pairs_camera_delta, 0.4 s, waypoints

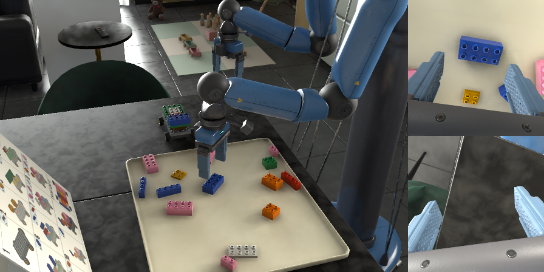R 82 -223 1667, 0 84 54, 70 38 -60, 94. L 22 75 1230, 0 84 54, -49 47 -73, 78. Base. Camera 1542, -1 -85 -53

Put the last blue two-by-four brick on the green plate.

R: position x=+0 y=+1 z=+1 rotation rx=+0.1 ry=+0.6 rz=+0.2 | L: position x=+2 y=+4 z=-4 rotation rx=-0.3 ry=+0.1 rz=-0.1 | base forward=+0 left=+0 turn_left=+0.0
